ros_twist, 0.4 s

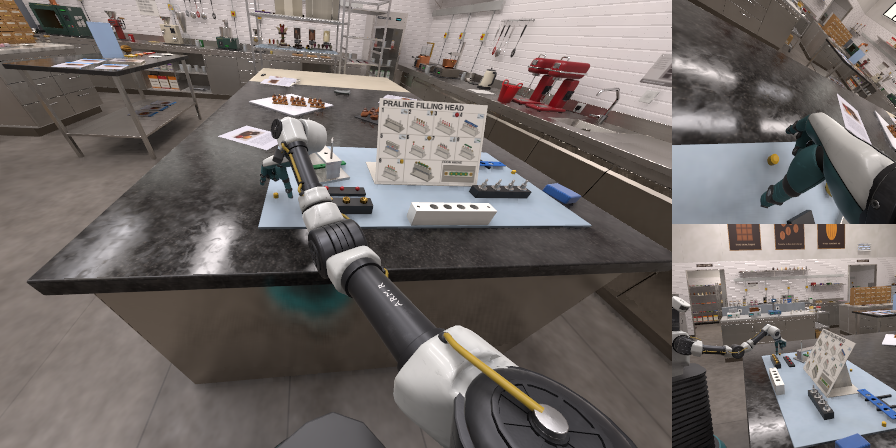R 736 -280 46, 6 5 -100, 89 44 7, 69, tips 15 -11 123, 15 102 125, 6 44 75, -10 40 66, -21 39 60. Base. Head -35 34. Camera 132 -55 441, 59 -48 -65, -58 -81 8

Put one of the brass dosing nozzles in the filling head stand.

twist: {linear: {x: -0.041, y: -0.045, z: 0.100}, angular: {x: -0.01, y: 0.01, z: -0.04}}
gripper: {position: 0.037}
thumb: {thumb_x: 0.001, thumb_y: 0.043, thumb_z: -0.031}
index: {index_x: 0.000, index_y: -0.045, index_z: -0.030}
middle: {middle_x: 0.000, middle_y: 0.000, middle_z: 0.000}
ring: {ring_x: 0.000, ring_y: 0.000, ring_z: 0.000}
little: {little_x: 0.000, little_y: 0.000, little_z: 0.000}
cmd_vel: {linear: {x: 0.000, y: 0.000}, angular: {z: 0.000}}
head: {pan: 0.00, tilt: 0.00}
